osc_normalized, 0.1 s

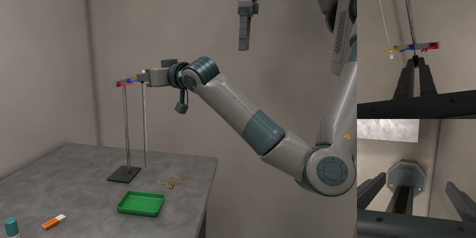R 435 -78 480, 0 0 -100, 0 -100 0, 128. L 702 278 394, 85 -52 -10, 52 85 0, 11. Camera 324 1029 491, 32 -91 -27, -94 -33 0

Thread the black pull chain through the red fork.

[0.000, 0.000, 0.000, 0.000, 0.000, 0.000, -1.00, 0.004, 0.009, 0.008, 0.000, 0.000, 0.000, 0.89]
